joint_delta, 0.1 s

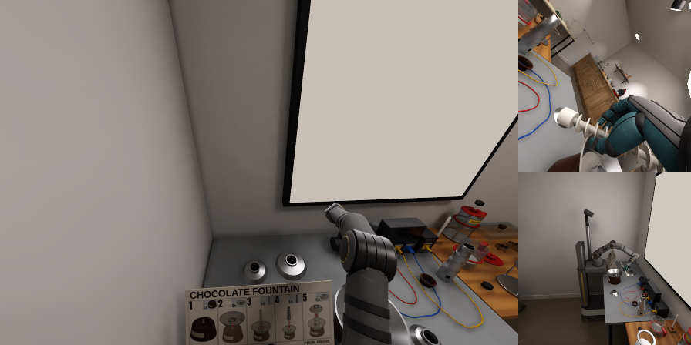R joints 24 47 7 75 129 -102 -55, 389 -277 199, -41 -15 -90, -65 -65 40, 22, tips 12 22 104, 18 56 105, 4 56 105. Torso joints 584. Base. Camera 31 153 784, 88 -5 -47, -6 -100 0

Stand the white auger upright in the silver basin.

R520370534668492498336485t501515495i499490497m500494498 B500500500
